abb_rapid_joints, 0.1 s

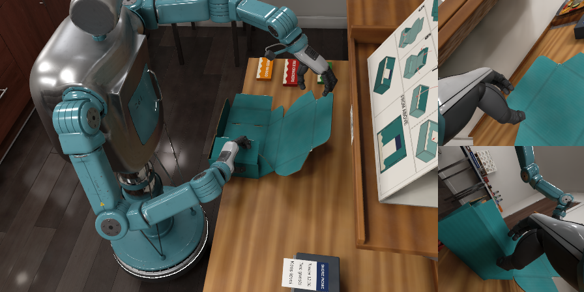R joints 16 28 -13 110 86 -59 -73, 461 -105 948, 43 48 -76, 3 83 55, 55, tips 15 12 124, 21 82 125, 4 82 125. L joints 95 15 -74 64 62 -69 31, 661 52 1104, 5 -2 -100, -94 33 -5, 54, tips 15 -12 124, 21 -81 125, 4 -82 125. Torso joints 329. Base. Camera 622 -919 1977, -18 63 -76, 98 17 -10
T_ROB_R: MoveAbsJ [16.0,27.6,-12.5,110.0,85.5,-58.9,-73.1], vmax, fine, tool0;
T_ROB_R: g_MoveTo 54.7;
T_ROB_R: Set_thumb [15.3,11.9,124.5];
T_ROB_R: Set_index [21.2,81.5,125.1];
T_ROB_R: Set_middle [3.9,81.8,125.4];
T_ROB_L: MoveAbsJ [95.1,14.6,-73.9,64.4,62.5,-68.7,30.9], vmax, fine, tool0;
T_ROB_L: g_MoveTo 54.4;
T_ROB_L: Set_thumb [14.9,-12.2,124.4];
T_ROB_L: Set_index [20.9,-81.5,125.1];
T_ROB_L: Set_middle [4.2,-81.7,124.9];
Set_torso [329.4];
Set_base [0.0,0.0,0.0];

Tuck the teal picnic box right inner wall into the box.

T_ROB_R: MoveAbsJ [16.1,27.6,-12.6,110.0,85.4,-59.0,-73.0], vmax, fine, tool0;
T_ROB_R: g_MoveTo 53.2;
T_ROB_R: Set_thumb [15.4,11.9,124.5];
T_ROB_R: Set_index [21.5,79.4,125.0];
T_ROB_R: Set_middle [3.9,82.4,125.5];
T_ROB_L: MoveAbsJ [94.5,9.0,-74.2,50.8,62.6,-63.1,24.9], vmax, fine, tool0;
T_ROB_L: g_MoveTo 54.6;
T_ROB_L: Set_thumb [15.4,-11.6,123.7];
T_ROB_L: Set_index [20.9,-82.2,125.4];
T_ROB_L: Set_middle [4.3,-82.3,125.1];
Set_base [0.2,0.0,0.0];
